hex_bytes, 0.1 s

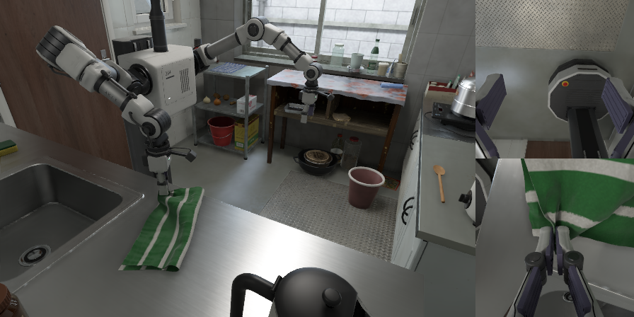R -222 540 742, 0 100 0, 3 0 -100, 2. L 328 536 1301, 0 100 0, -48 0 -88, 96. Camera 582, 0 50 87, 100 -1 0

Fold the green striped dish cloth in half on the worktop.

8017F8808800800800FFF800801800800800800000
